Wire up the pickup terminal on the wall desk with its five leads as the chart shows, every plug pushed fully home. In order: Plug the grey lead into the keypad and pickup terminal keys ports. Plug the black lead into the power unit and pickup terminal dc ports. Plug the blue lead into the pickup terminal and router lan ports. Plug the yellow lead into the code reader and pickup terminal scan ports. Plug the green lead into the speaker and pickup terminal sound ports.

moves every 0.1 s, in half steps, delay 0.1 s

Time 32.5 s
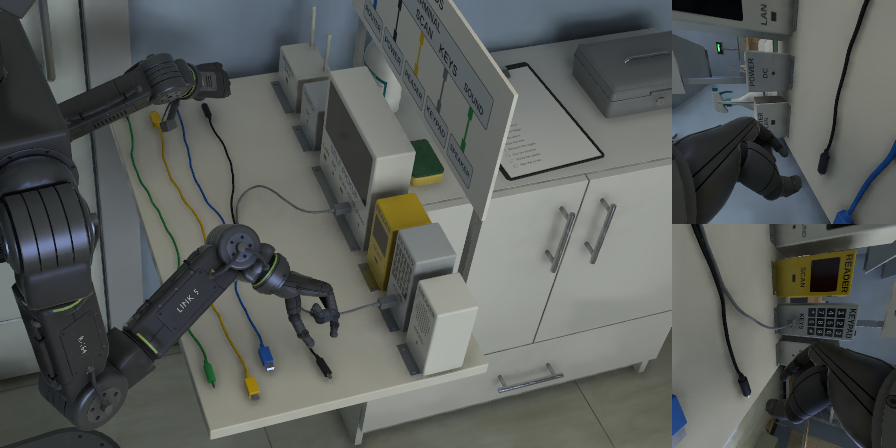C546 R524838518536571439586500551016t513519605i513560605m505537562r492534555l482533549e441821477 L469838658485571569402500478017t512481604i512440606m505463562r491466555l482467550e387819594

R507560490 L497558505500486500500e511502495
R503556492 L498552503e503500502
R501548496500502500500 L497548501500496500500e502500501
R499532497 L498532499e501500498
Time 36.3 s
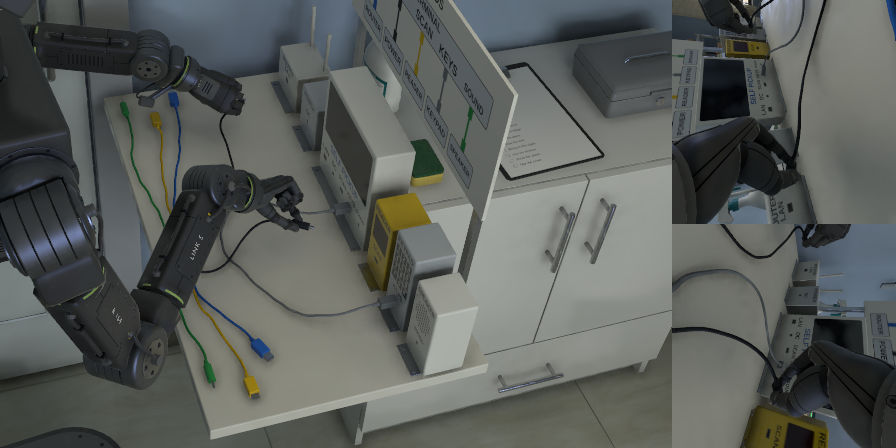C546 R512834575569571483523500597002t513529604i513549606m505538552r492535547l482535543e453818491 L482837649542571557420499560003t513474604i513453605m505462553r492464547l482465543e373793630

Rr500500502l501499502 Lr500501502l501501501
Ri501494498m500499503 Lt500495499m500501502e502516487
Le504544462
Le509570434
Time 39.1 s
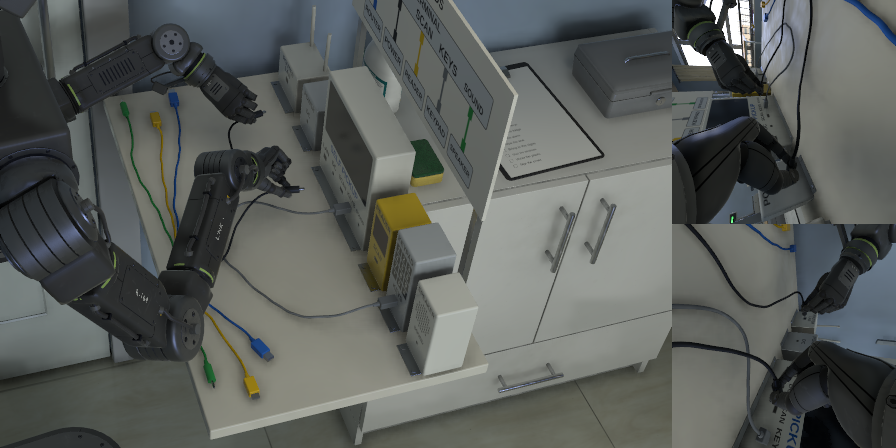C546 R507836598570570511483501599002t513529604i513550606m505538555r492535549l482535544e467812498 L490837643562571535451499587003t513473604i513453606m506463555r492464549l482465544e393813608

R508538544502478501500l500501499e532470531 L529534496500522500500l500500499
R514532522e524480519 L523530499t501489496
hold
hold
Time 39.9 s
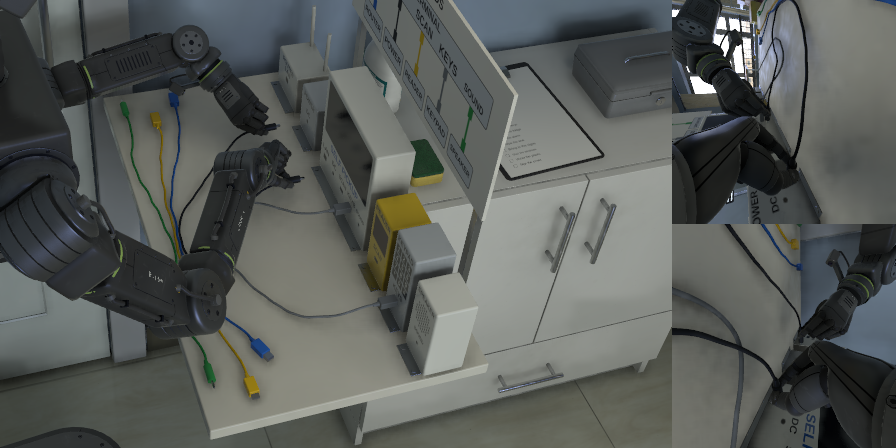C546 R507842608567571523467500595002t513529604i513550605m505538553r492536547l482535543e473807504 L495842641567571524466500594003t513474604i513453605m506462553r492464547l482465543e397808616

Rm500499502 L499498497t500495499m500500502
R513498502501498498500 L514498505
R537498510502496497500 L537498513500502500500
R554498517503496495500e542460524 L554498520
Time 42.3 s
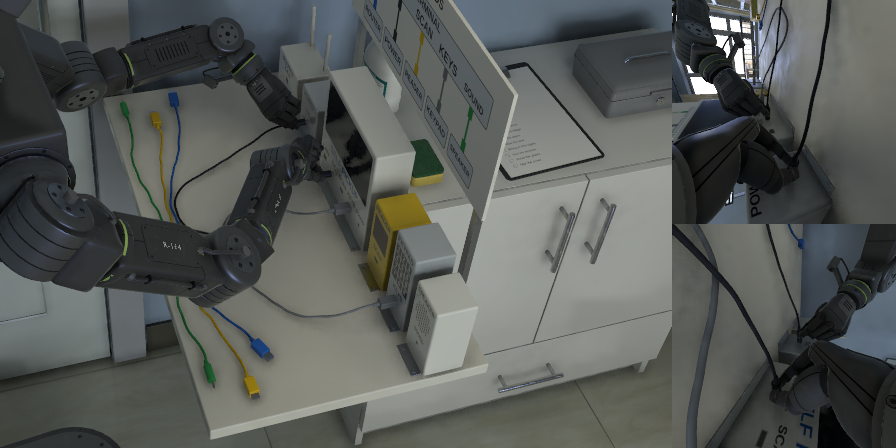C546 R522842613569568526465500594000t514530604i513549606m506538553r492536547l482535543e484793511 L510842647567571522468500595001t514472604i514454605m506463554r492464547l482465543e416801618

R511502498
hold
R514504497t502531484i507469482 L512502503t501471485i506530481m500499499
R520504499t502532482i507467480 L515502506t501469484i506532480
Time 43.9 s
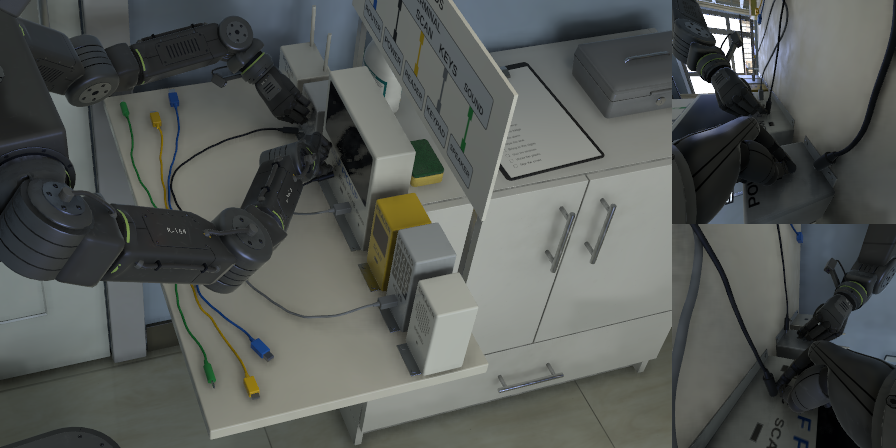C546 R526841615568568527464499593000t509541600i514544604m506538553r492536548l482535543e488788513 L513842649567571522468500595000t509456600i516466602m506464562r492466555l482467550e421798619

R511512491m500499504l500499503 Lt503508504i500492503
R508512491r500499502 L507498500t503507503i501494503
Rm500500502r500499502 Lt504496497i503507497m500500499r500500498l501500499
Rt504495502i501492497 Lt505485490i506518489m500500497l501500498
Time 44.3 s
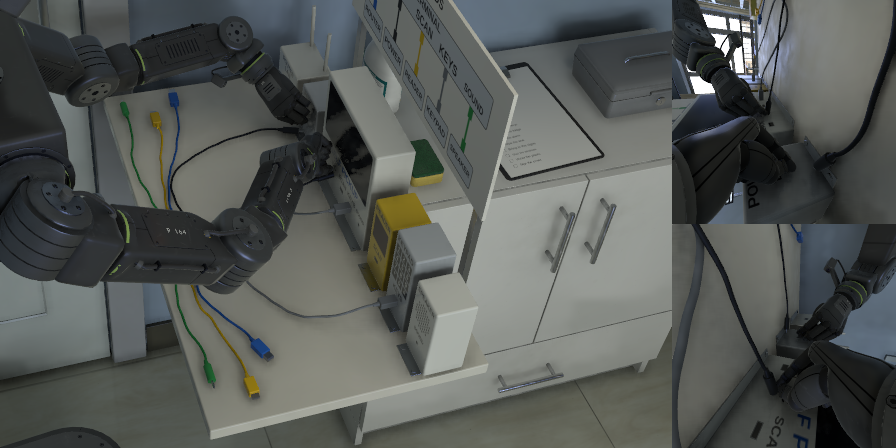C546 R526841614569568527464500593000t509542600i513547605m506537557r492535551l482534546e488788513 L513842649567571522468500595000t508456600i516465602m506463562r492466555l482467550e421798619

Rm500500501l501500501 Lt505480486i508523483r500500497
R502500497500500500500 L501500498t505479487i508520485m500500497l501500498
Lt505483490i507514490m500500497r500500498l501500498
R502500497 Lt504486492i505506496m500500498r500500498
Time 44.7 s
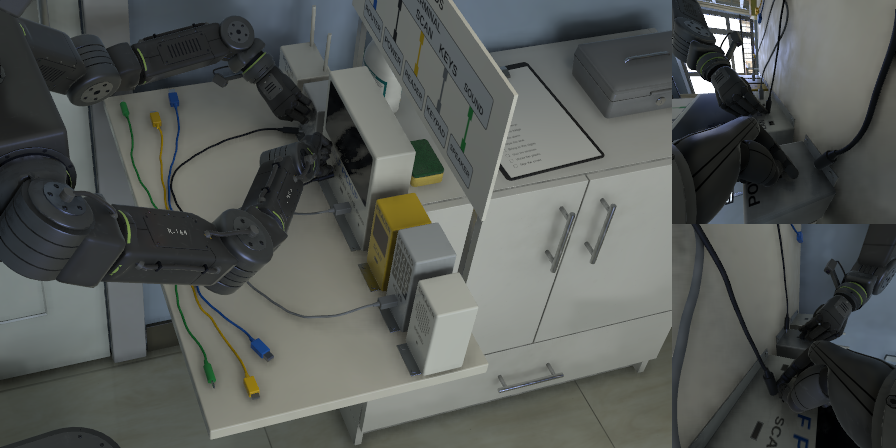C546 R526841614568568527464500593000t509541600i514547605m506537558r492534552l482533547e488788513 L514842649567570522468500595000t508451596i518479594m505462559r492466553l483467548e421798619

Ri501493498 Li506508494m500500498r500500498l500500498
L498498496t503488492i507511491m500500498r500500498l500500498
Rt503496502i501494498m500500501r500500501 L496496495t501491493i507510492m500500499
R502498494t503491503i500501499m500500502l500500501 L490496493t498504500i501496501m500501500r500500501l500500501
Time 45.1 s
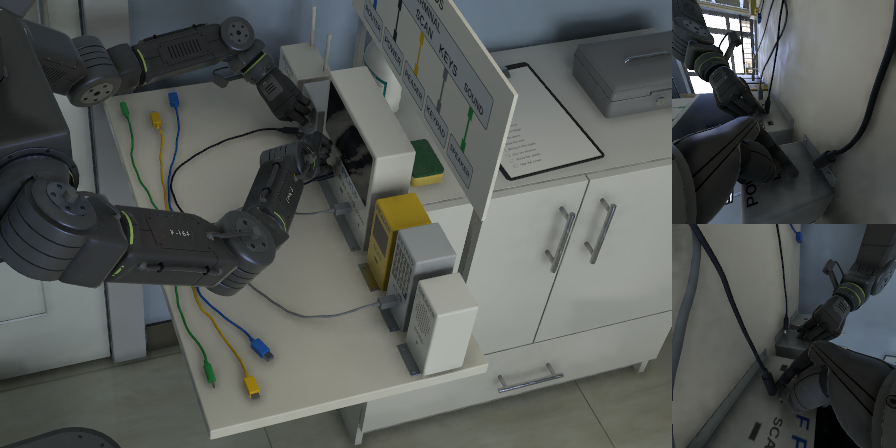C546 R526840615568568527464499593000t510540600i514546605m506537559r492534552l482533547e488788512 L514842649567571522468500595000t509448595i518476597m505459559r492467551l483467546e421798619

R500494493t502483504i499510500m500500503r500500502 L484492492t498524507i500472511m500502501r500499503l500501502
R496488492t502480504i499513500l500500501 L478490490t497532508i499461513m500504503r500500503l500500503
R490486490t501481503r500500502l500500501 L475488490500502500500t498530507l500500503
R477484487499502502500t499485501i499508500m500500501l500500501 L476486496500508500500t500518504i500481503m500502502r500500502
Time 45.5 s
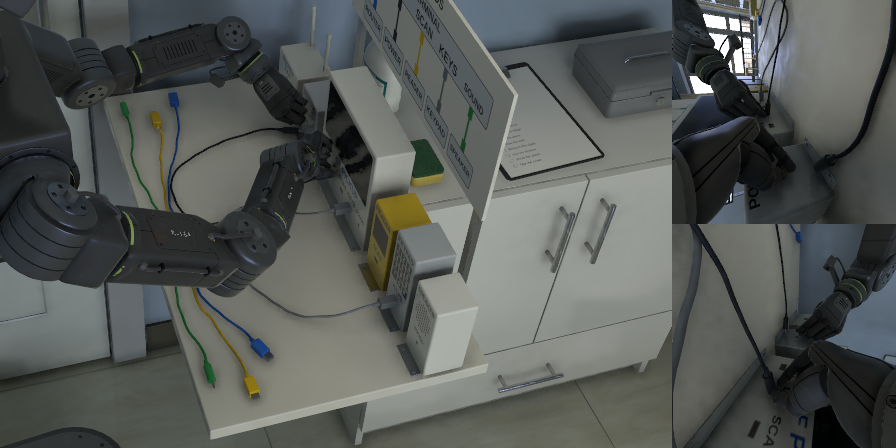C546 R526840614569568527464500593003t514529603i513553605m506537561r492534554l482533548e489788512 L512842649567571523468500595000t506464599i516457604m505461560r492466552l482468547e418800619

R467488485t500493500i500503500 L474484502500512500500t503508502i499494500m500501501
R461490483498502503500t500499500 L476484508500516500500t504503501i498498499r500500502l500500501
R459492482t500503500l500499501 L474484509500516500500t504501501i499500499e499480523
R459490482499502504500 L477484509500518500500i499500499e499476526
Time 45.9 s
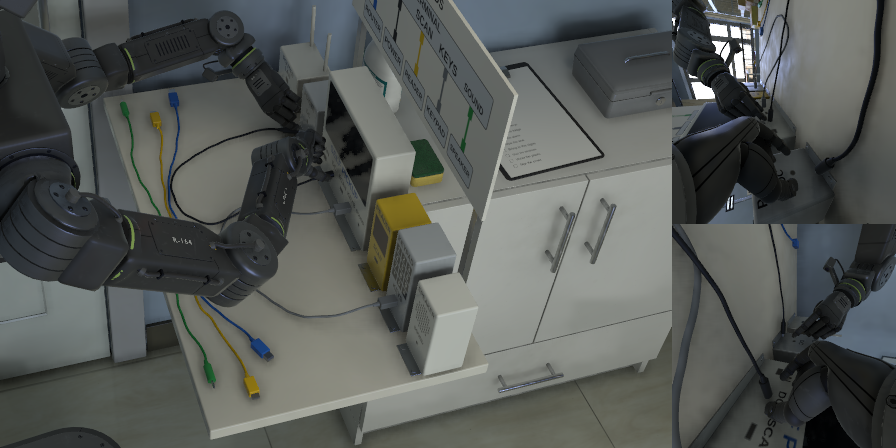C546 R522838613568569525465500594020t513516604i513560605m506537562r492534555l482533549e489790508 L508840649568571519473500596018t508482603i516439607m505463562r492466554l482467549e415800620

R460490480 L477482509500518500500t502499500i499500499e498474528
R460490480498504503500 L477484509500518500500e499476526
R464492482 L477486509500516500500t501499500i498500500e501478523
R475494488499502502500 Lt501500501
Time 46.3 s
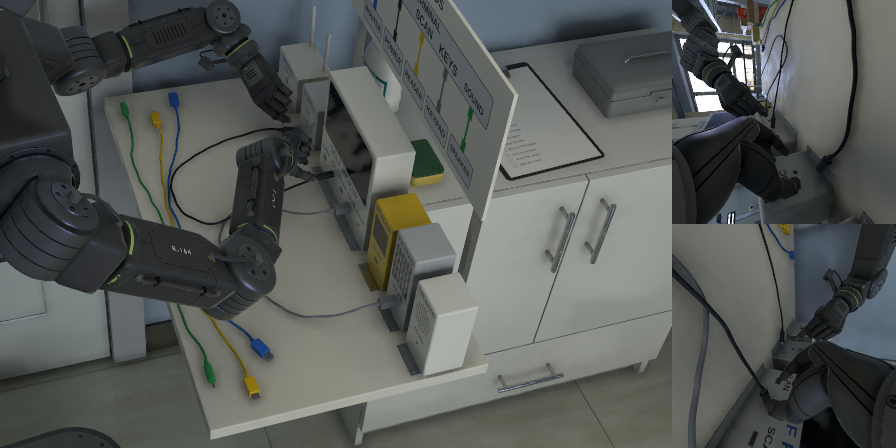C546 R515837610567570524466500594017t513519604i513560605m506537562r492534555l482532550e489793505 L505837650570571513482500598017t511482604i514440606m505463562r492467555l482468550e414797624

Lt501500501i498501500
L497496498
hold
Li500501500
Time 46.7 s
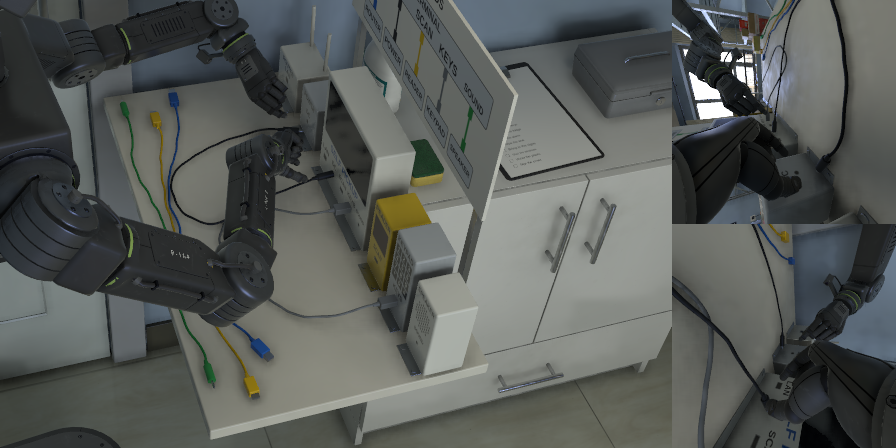C546 R512836609567571523467500594017t513519604i513560605m506537562r492534555l482532550e488794503 L503836651570571509487500599017t512481604i512440606m505463562r492467555l482468550e413795626

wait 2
R512508503 L506520499
R525516510 L512542501499502502500e540478501
R531522511 L515558503
R528524509 L514560505502502501500
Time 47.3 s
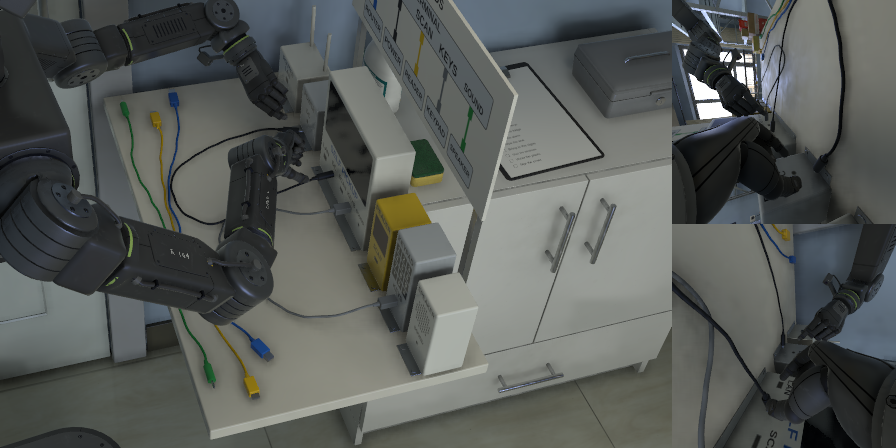C546 R514837609567571523467500594017t513519604i513560605m506537562r492534555l482532550e488794504 L504839651570571509487500599017t512481604i513440606m505463562r492467555l482468550e415795626

R520524506 L508556503
R513524502 L502548497
R507516500 L498532496
hold
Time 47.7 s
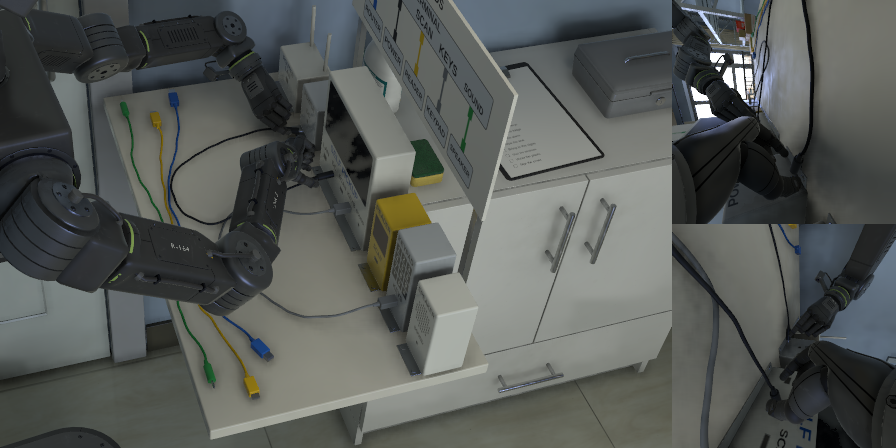C546 R518841611567571523467500594017t513519604i513560605m506537562r492534555l482532550e487793507 L506849653570571508488500599017t512481604i513440606m505463562r492467555l482468550e424790625

hold
hold
L499496494500500500500
hold
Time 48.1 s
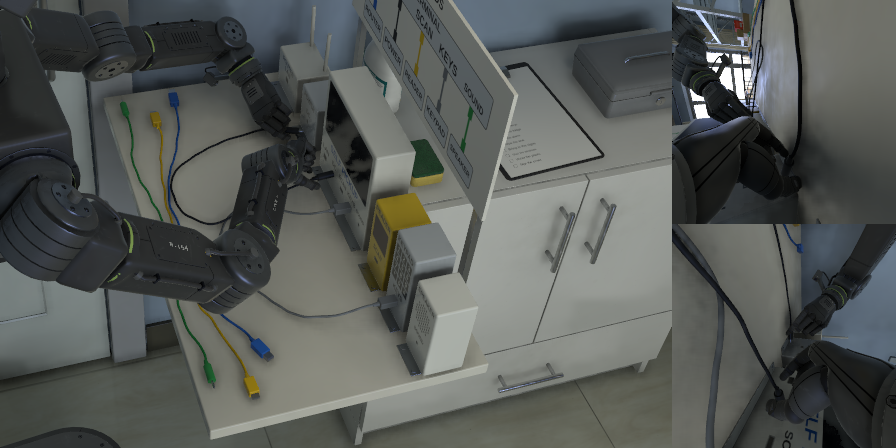C546 R518843611567571523467500594017t513519604i513560605m506537562r492534555l482532550e487793508 L506851653570571508488500599017t512481604i512440606m505463562r492467555l482468550e427789624

Li500500499
hold
Rt500504500i500497500 L496498495t500495500i500506500
Li500504500
Rt500504500i500497500 L496500495t500495500i500504500
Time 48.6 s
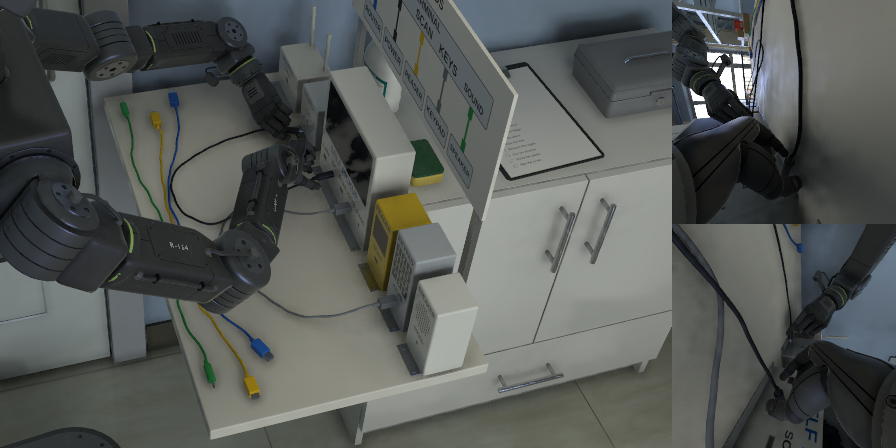C546 R518843611567571523467500594016t513520604i513560605m506537562r492534555l482532550e487793508 L506851652570571508488500599015t512481604i513441605m505463562r492467555l482468550e427788624

Rt500504500i500497500 Lt501495500i501506500
Ri500497500 Lt501496500
Rt500503500i500497500 Lt501495500
Rt500503500i500497500 Lt501495500i501508500
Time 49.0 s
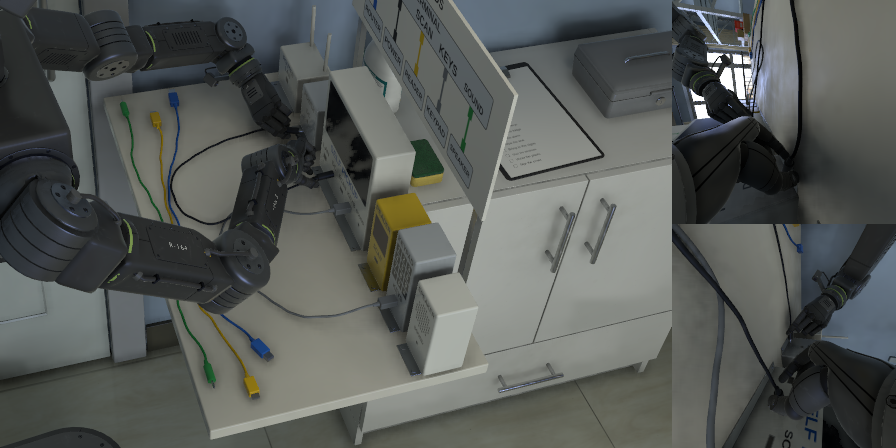C546 R518843611567571523467500594009t513525604i513556605m506537562r492534555l482532550e487793508 L506851652570571508488500599007t512475605i512445606m505463562r492467555l482468550e427788624

Rt500503500i500497500
Rt499504500i500496500 Lt500495500i501509499
Rt499504500 L497498498t500498499i501508498
Ri500496500 L491486496502494501500t501494498i502512496m500500499r500500499l500500499
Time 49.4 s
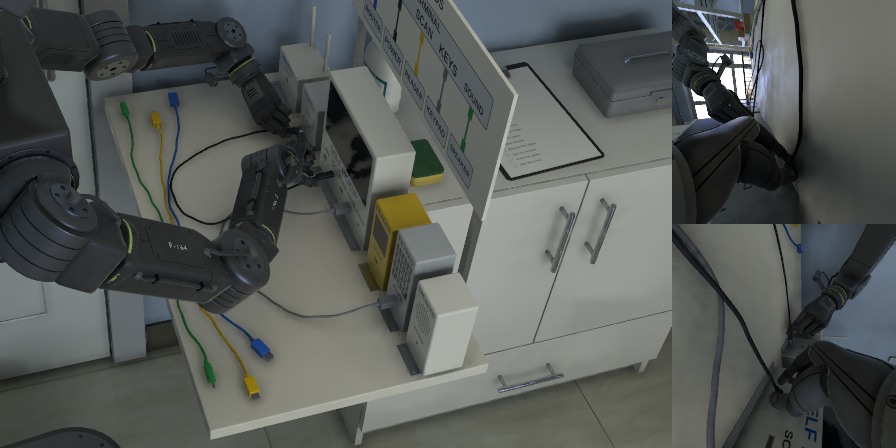C546 R518843611567571523467500594004t513528604i513552605m506537562r492534555l482532550e487793508 L506851652570571508488500599003t513471605i513448607m505463562r492467555l482468550e427788624

Rt500504500i500496500 L482470490502486501500t501489496i503516494m500500497r500500497l501500498
Rt500504500i500496500 L477458477500478500500t501486495
Rt500499500i500496500 L475454462500474500500i502512496m500500497l501499498
Rt500502499i500499499 L479458449498472499500t502487496m500500497r500500498l501500498
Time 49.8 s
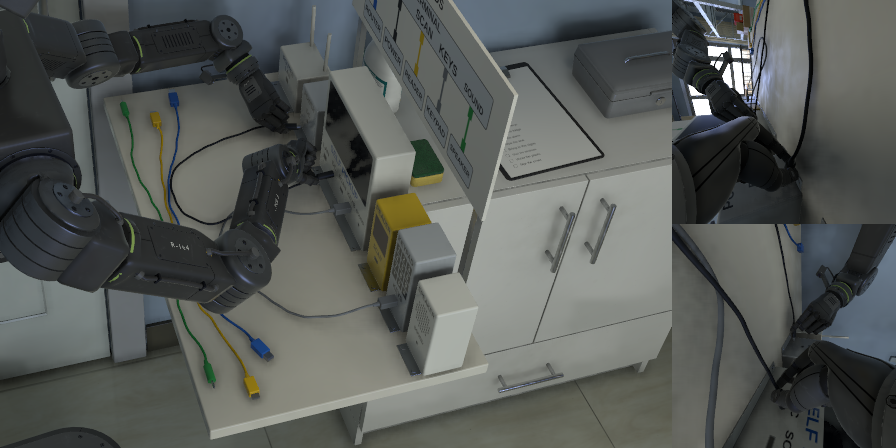C546 R519843612567571523467500594000t512531605i513549605m506537562r492534555l482532550e487793508 L505849652569571511484499599002t513472605i513452606m505463561r492467553l482468548e417795624

Rt501507498i501493498m500500499r500500499l500501499 L484466448499472497500r500500498l500500498
Rt501512496i502489496m500500497r500500497l501500498 L491476460499480497500
Rt501513496i502488496 Lt501487495i502513495m500500497r500500498l500500498
Rm500500497l501500498 L498494489t501489496i502511496r500500498
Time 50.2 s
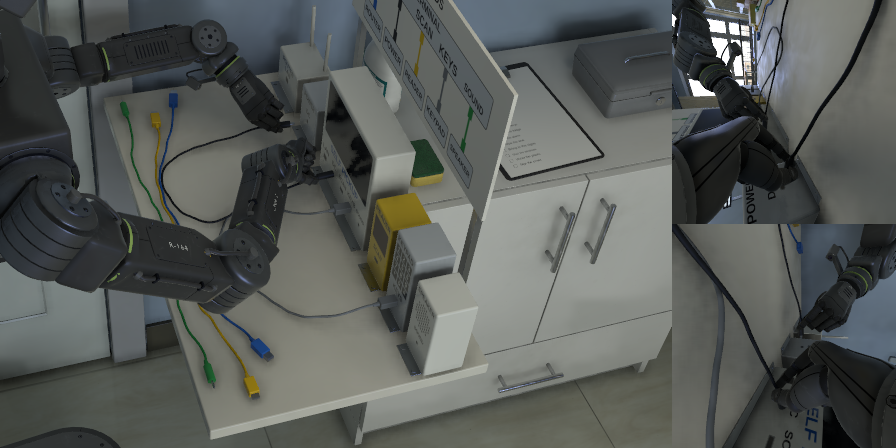C546 R518843611567571523467500594000t513532604i513547605m506537561r492534554l482533549e487793508 L502843645566571523468499595001t513471605i513451606m505463557r492467551l483467546e403802623

Rm500500497r500500498l501500498 Lt501493498i501508498l500499498
Rr500500498 Lt501494498i501506498r499499499l500499499
Rm500500497r500500498l500500498 Lt501493498l500499500
Rr499500498l500500498 Lm500500501r499498500
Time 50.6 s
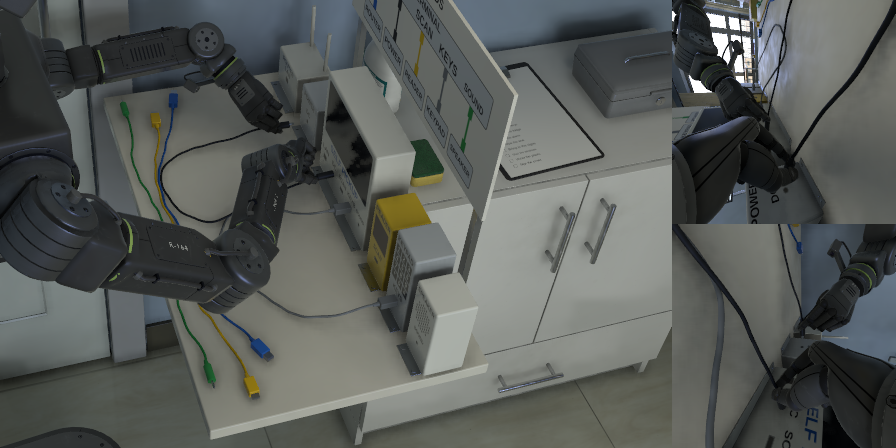C546 R518843611567571523467500594000t513533604i513547605m506537558r492534551l483533547e487793508 L501842644566571524467500594002t513471604i513450606m505463555r492467549l482467544e401803622

Lr500499501
Rt502516493i503484493m500500498r500500498l500500498
R504498498t502517493i503483493m500500498r500501498
R508498498t502518493i503483492m500500498l500501499
